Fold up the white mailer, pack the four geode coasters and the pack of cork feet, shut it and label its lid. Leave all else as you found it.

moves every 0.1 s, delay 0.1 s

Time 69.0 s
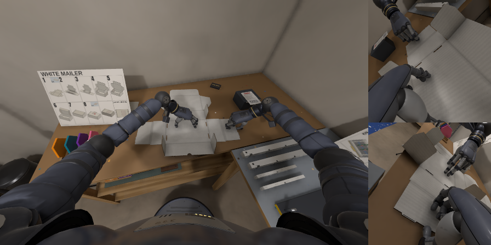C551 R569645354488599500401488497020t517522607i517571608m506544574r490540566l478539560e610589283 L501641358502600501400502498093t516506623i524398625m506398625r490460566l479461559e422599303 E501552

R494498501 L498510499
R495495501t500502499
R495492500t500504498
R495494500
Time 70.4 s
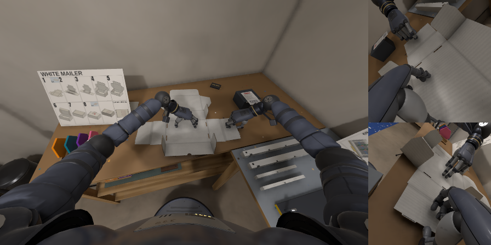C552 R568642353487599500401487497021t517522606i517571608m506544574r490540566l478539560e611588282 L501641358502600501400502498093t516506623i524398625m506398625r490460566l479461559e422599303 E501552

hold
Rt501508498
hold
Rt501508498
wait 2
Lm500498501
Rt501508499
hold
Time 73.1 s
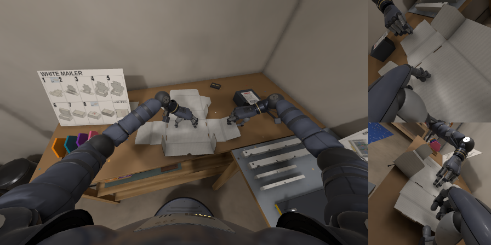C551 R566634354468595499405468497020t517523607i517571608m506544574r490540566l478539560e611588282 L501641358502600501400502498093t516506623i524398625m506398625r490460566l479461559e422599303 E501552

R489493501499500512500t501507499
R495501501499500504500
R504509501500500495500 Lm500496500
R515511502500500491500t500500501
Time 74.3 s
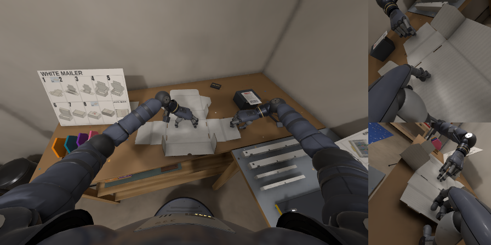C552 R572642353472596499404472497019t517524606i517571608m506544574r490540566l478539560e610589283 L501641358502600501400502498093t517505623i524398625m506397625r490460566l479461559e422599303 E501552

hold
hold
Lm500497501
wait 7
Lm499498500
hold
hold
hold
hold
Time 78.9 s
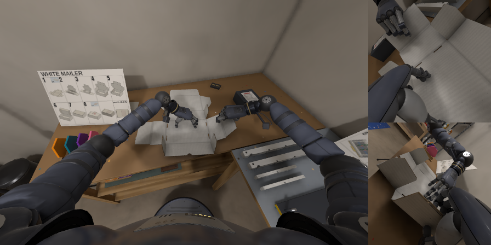C551 R550630354468593518405470490019t517523606i517571608m506544574r490540566l478539560e613590277 L501641358502600501400502498093t517505623i524398625m506398625r490460566l479461559e422599303 E501552

hold
hold
hold
hold
Rt500501501
hold
Lt501499500
hold
Rt500501499 Lm499498500
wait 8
Lm500499501
hold
hold
hold
Lm500499502
hold
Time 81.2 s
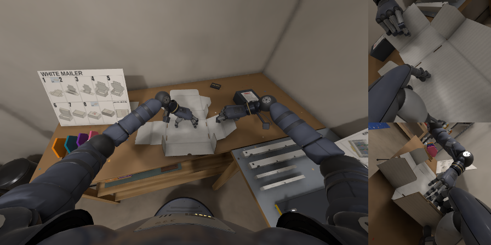C552 R550630354468593518405470490019t517523606i517571608m506544574r490540566l478539560e613590277 L501641358502600501400502498093t517505623i524398625m506397625r490460566l479461559e422599303 E501552

hold
Ri501495500
Rt500500499i500495500
Rt500500499i500495500
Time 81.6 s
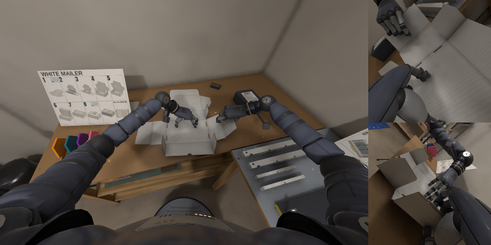C551 R550630354468593518405470490018t517523606i517568608m506544574r490540566l478539560e613590277 L501641358502600501400502498093t517505623i524398625m506398626r490460566l479461559e422599303 E501552

Rt500500501i500495500 Lm500499500
Rt500500501i501495500
Ri501495500
Ri501495500
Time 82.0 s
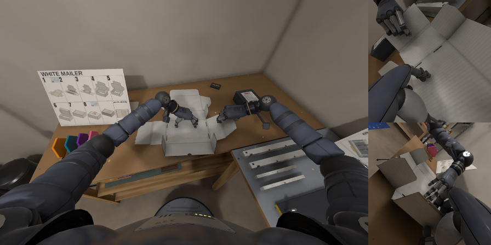C552 R550630354468593518405470490015t517523607i518561608m507544574r490540566l478539560e613590277 L501641358502600501400502498093t517505623i524398625m506398625r490460566l479461559e422599303 E501552

Ri500495500
Ri500495500 Lt500499501m499499501
Ri500495500
Ri501495500
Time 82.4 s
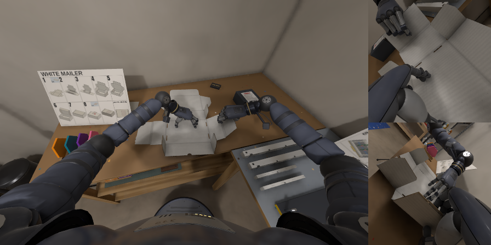C551 R550630354468593518405470490012t517523607i519555608m507544574r490540566l478539560e613590277 L501641358502600501400502498093t516506624i524398625m506398625r490460566l479461559e422599303 E501552

Rt500503499i500499499
Rt501509497i501495496m500500498r500500498l501500498
Rt501515495i502490493m500500497r500500497 Lm500498501
Rt502516493i503487491m500500497r500500497l501500497
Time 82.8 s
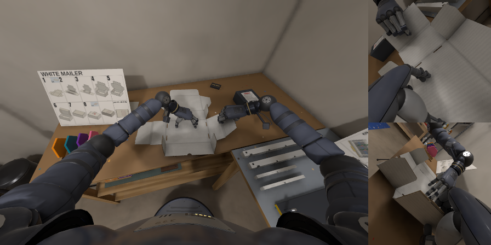C551 R550630354468593518405470490004t517529605i520551606m507544572r490540565l479539559e613590277 L501641358502600501400502498093t516505624i524398625m506398625r490460566l479461559e422599303 E501552

Rt501511495i502492494m500500497r500500497
Rt502515493i503487493m500500497r500500497l501500498 L498510499
Rm500500497l500500498
Rm500500497r500500497l500500498 Lm500497500
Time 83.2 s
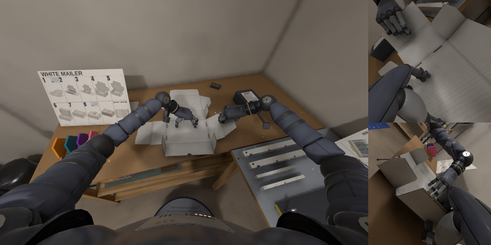C551 R550629354468593518405470490000t518534606i520548605m507544568r490540562l479540555e613590277 L501641358502600501400502498093t516505624i524398625m506398625r490460566l479461559e422599303 E501552

R497502502i503486490m500500497l500500498 Lt501499500
hold
Rt501515490m500500497r500501497l500501498
R495500502500501498500 Lm501497501
R488489501501502493500
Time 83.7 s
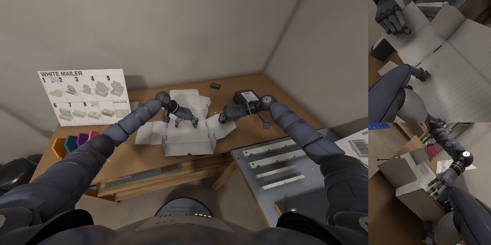C551 R550629354469593518405470490000t518534607i520548606m507544564r490542560l479540553e613590278 L501641358501600501400502498093t516505624i524398625m506398625r490460566l479461559e422599303 E501552

R479479501501503488500m500501499r500501497l500501498
R471479501501503486500
R468482501501503486500
R466488500501504486500
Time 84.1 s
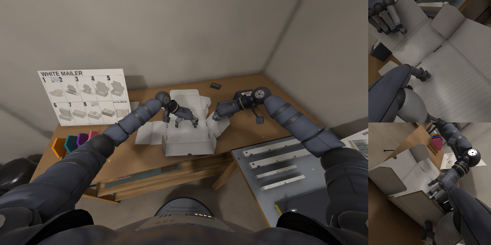C552 R541622353486597520401487493000t518534607i520548606m507545563r490543558l478541551e613586281 L501641358502600501400502497092t517505624i524398625m506397625r490460566l479461559e422599303 E501552

R467493500501504488500
R479496500501502493500
R493494501
R499494501500501500500
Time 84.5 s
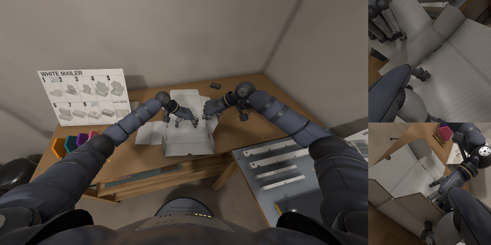C552 R531621353502598521400503496000t518533608i520547607m507545563r490544558l478541551e607584290 L501641357502600501400502498093t517505624i524398625m507397625r490460566l479461559e422599302 E501552

Lm500498501
hold
hold
hold
Lm499498501
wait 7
R500499501t500509493i502492494r500500499 Lm499498500
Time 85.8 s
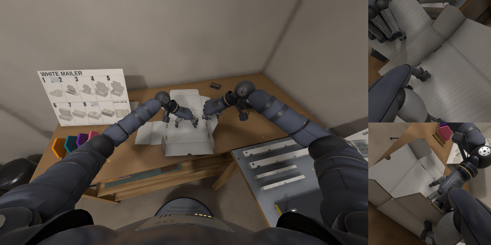C552 R531620353502598521400503497000t518533608i520547607m507545563r490544558l478541551e607583290 L501641357502600501400502498093t517505624i524398625m507398625r490460566l479461559e422599302 E501552

Rt500501500i500499500r500500499
Rt500499500i500501501r500499500
Rt500497499i500503500r500499500
Rt500496500i500504501
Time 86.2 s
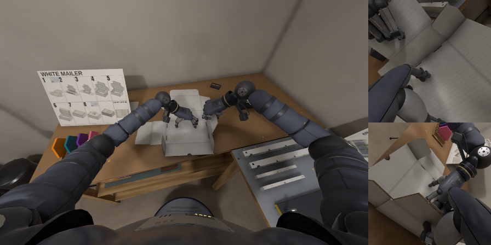C552 R531620353502598521400502497001t519531610i520547607m507545563r490543558l478541551e607583290 L501641357501600501400501498093t516505624i524398625m506397625r490460566l479461559e422599303 E501552

R500500501t499495498i498510501m500499502r500499502l500499501 Lm500498501
Rt498488496i498519500m500499506r500498504l500499503
Rt495488496i497518500l501498506
Rt497489497m499500506r500498504
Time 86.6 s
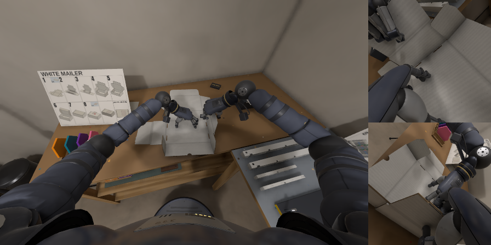C552 R531620353501598521400502497018t517521607i518563608m507544567r490542561l478540553e607583290 L501641357501600501400501498093t516505624i524398625m506397625r490460566l479461559e422599303 E501552

Rm499500505r500498503l500500503
Rt500496498m500499505r500499503l500500503
Rt500498497r500500502l500500502
R497494501496500500500
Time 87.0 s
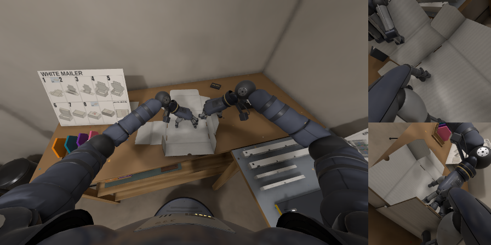C552 R531620353501598521400502497027t515515607i517570608m506543574r490540565l478539558e607583290 L501641357501600501400501498093t516505624i524398625m506397625r490460566l479461559e422599303 E501552

R491478501490500500500t501499497r500500501l500500501 Lm500499501
R489464501486500502500
R494457501486500506500t501499497e491482517
R498466495490505507500 Lm500499501
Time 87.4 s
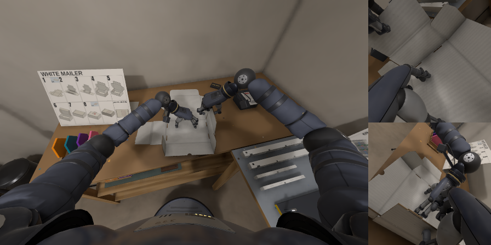C552 R528609352499600506400499497025t516517607i517570608m507543574r490540566l478539559e603580295 L501641357502600501400502498093t516505624i524398625m506397625r490460566l479461559e422599303 E501552

R496486484496515506500
R491503473499524504500t501501499
R487510468500529502500t501504500
R484513466500530501500t501505500
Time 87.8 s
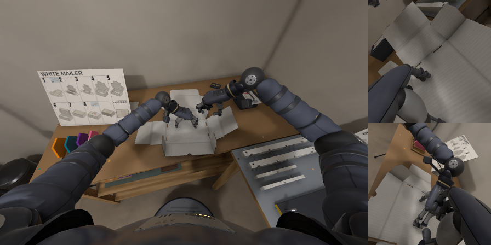C551 R524604342492600503404492528022t517519606i517570608m507543574r490540566l478539559e611579289 L501641358502600501400502498093t516505624i524398625m506397625r490460566l479461559e422599303 E501552

R483513466500530501500t500504501
R483514467500530501500 Lm501499501
R483516469500530501500
R481519472499531500500
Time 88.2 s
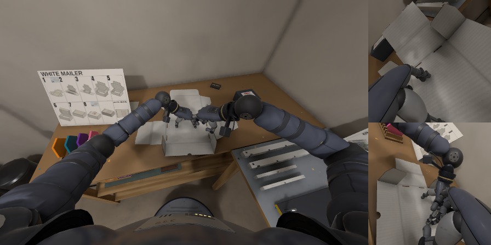C551 R517609329493600506422491562019t517523607i517570608m507543574r490540566l478539559e613582284 L501641358502600501400502498093t516505624i524398625m506397625r490460566l479461559e422599303 E501552

R478522476500531500500
R476526480500531500500
R474530483499531500500
R473533485499531499500
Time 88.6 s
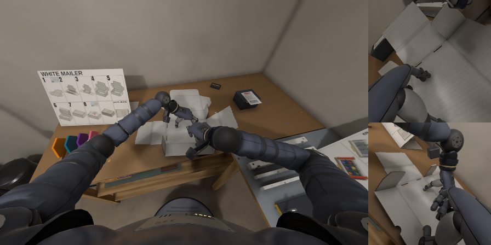C552 R506621317496600508463491592018t517523607i517570608m507543574r490540566l478539559e594602286 L501641358502600501400502497093t517505624i524398625m506397625r490460566l479461559e422599303 E501552

R472535486499531498500
R477530488499525498500
R488516494500513499500
Lt501500500
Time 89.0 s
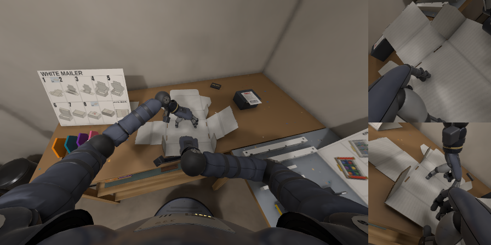C552 R498631312499600508496492600018t517523607i517570608m507543574r490540566l478539559e576613284 L501641358502600501400502497093t517505624i524398625m506397625r490460566l479461559e423599303 E501552

Lm500500501
hold
hold
R500501501
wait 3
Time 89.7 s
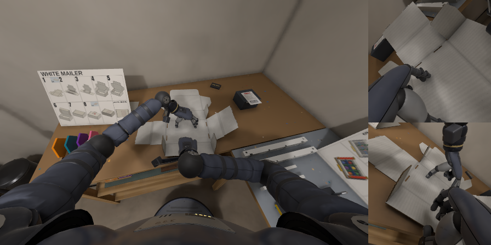C552 R497632312500600509496491600018t517523607i517570608m507543574r490540566l478539559e574614284 L501641358502600501400502498093t517505624i524398625m506397626r490460566l479461559e422599303 E501552

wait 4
Re500498504
Re502492510 Lm500500501
Re504485517 Lm500500501
Re504480521 Lm501500500
Re504478522 Lm500501500
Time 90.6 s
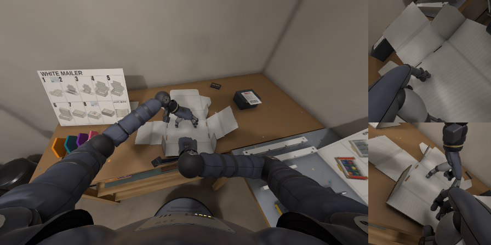C552 R497632312500600509496491600018t517523607i517570608m507543574r490540566l478539559e576609290 L501641358502600501400502498093t517505624i524398625m506397626r490460566l479461559e422599303 E501552

Re502481519 Lm500501500
Lm500500501
Lm500500501
hold
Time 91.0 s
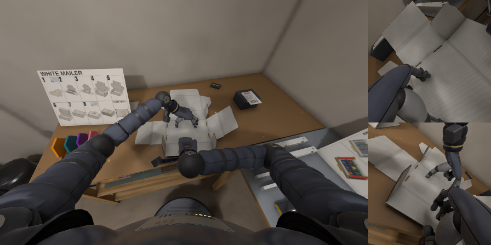C552 R497631312500600509497491600018t517523607i517570608m507543574r490540566l478539559e576604295 L501640357501600501400501498093t517505624i524398625m506397625r490460566l479461559e422599303 E501552

hold
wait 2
R499512503
R499524505 Lt502499500
R499529505500499500500e506504493
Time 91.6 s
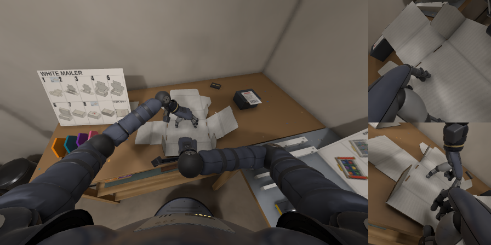C552 R497633312500600509496491600018t517523607i517570608m507543574r490540566l478539559e577604294 L501641357501600501400501498093t517505624i524398625m506397625r490460566l479461559e422599303 E501552

R499527506e505502495
R499517512502500500500 Lt502500500m500501502
R499505518504500500500
R499491516505500501500
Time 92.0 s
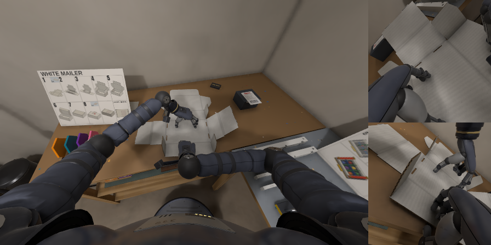C552 R497644316500600510496490599018t517523607i517570608m507543574r490540566l478539559e578606292 L501641358501600501400501498093t517505624i524398625m506397625r490460566l479461559e422599303 E501552

R500480513506500501500
R500473517506500500500t500504499 Lm501502501
R500471523t499505498e498485514 Lm502502501
R500476527499501500500t499506498e499484515
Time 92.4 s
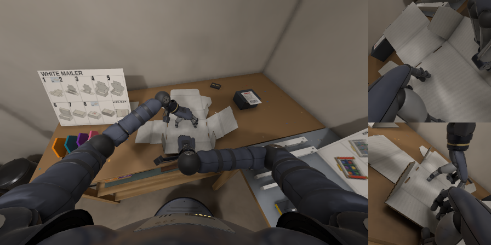C551 R496635322500598518495482598022t518519608i517570608m507543574r490540566l478539559e578602297 L501641358502600502400502497094t517505624i524398625m505396626r490460566l479461559e422599303 E501552

R499482529497501500500t499507497e499485513
R499490529494500500500t498508497 Lm502504500
R500496527492500500500
R501500518t499507499
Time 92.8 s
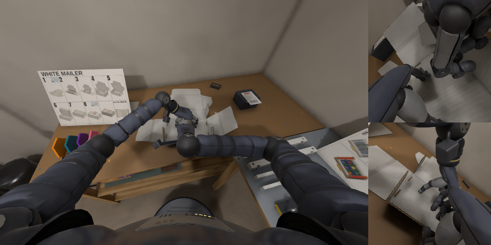C551 R495629331500599513495487599020t517522605i517570608m507543574r490540566l478539559e577597300 L501641358502600502400502497094t516506624i524398625m505396625r490460566l479461559e422599303 E501552

Rt500505499 Lm503504501
Rt500504500 Lm502505501
hold
Rt500502501
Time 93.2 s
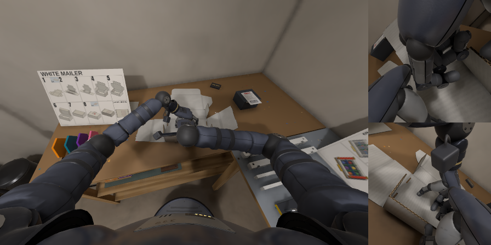C552 R496628334500600509495491599016t517525606i517570608m507543574r490540566l478539559e577596301 L501641358501600501400501497094t517506624i524398625m506396625r490460566l479461559e422599303 E501552

Rt501501501
Rt501501501 Lm502506502
Rt501500501
R500501502
Rt500500501
Lm502507501
hold
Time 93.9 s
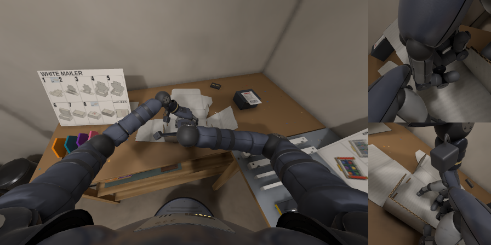C552 R496629334500600509495491599018t517524607i517570608m507543574r490540566l478539559e577596301 L501641358502600502400502497094t517506624i524398625m506396625r490460566l479461559e422599303 E501552

hold
R498506501497503500500 Lm502507502
R496511500496504500500t500501499
R497508500497503500500
